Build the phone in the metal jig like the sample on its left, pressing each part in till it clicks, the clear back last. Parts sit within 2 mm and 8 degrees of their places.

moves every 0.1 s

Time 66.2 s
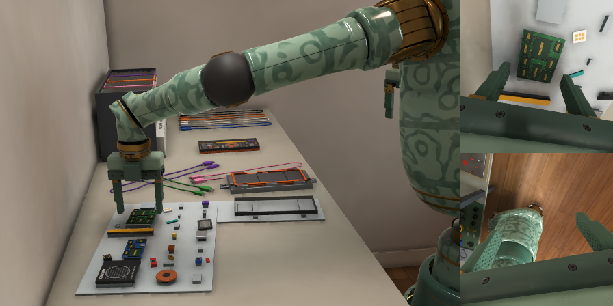C518 R613606644500600498576501565110e681531660 L443628535500600500600500493074e494548489

L501510500500501500500
L500510501500501500500
L500506500
L500503500
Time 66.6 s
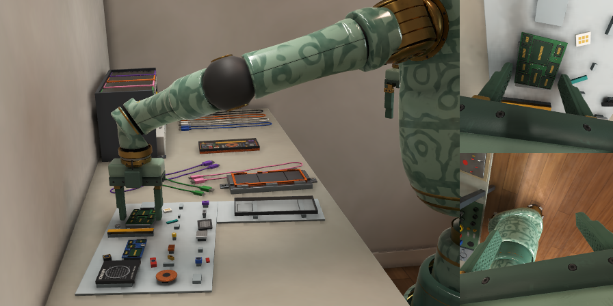C518 R613606644500600498576501565110e681531660 L443632535500600500600500492068e494550490

hold
L501500500
L501499499500500500486
hold
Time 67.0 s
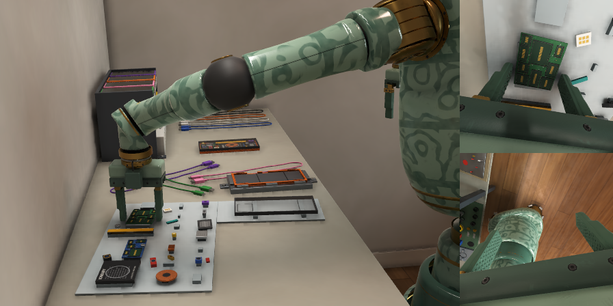C518 R613606644500600498576501565110e681531660 L444632535500600500600500492057e494550490

hold
L500500500500500500494
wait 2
L500499500
L500496500
L502491501
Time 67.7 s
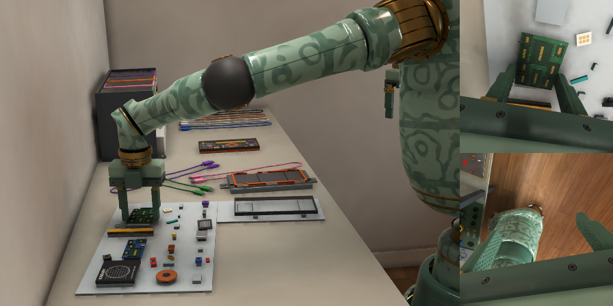C518 R613606644500600498576501565110e681531660 L443631535500600500600500492057e494549490

L510483508500499500500
L519477516
L530478525500498500500e498487495
L537482530500497500500
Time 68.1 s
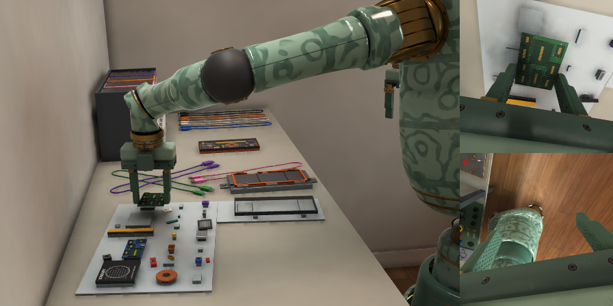C518 R613606644500600498576501565110e681531660 L451623542499600500600501494057e494545487

L541486534500497499500
L543490535500497499500
L542493535500497499500
L542496535500497499500
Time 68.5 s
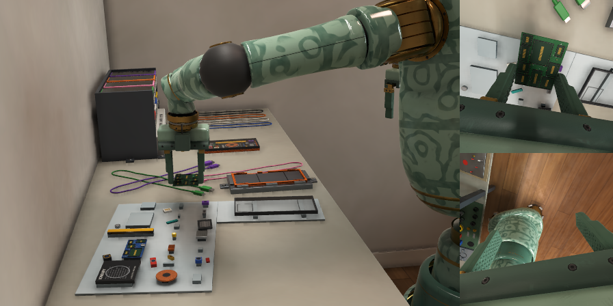C518 R613606644500600498576501565110e681531660 L467619555499600500600501499057e493544491

L543498536500497499500
L543500536500497500500
L542503535500497500500e498503530
L541505534500497500500
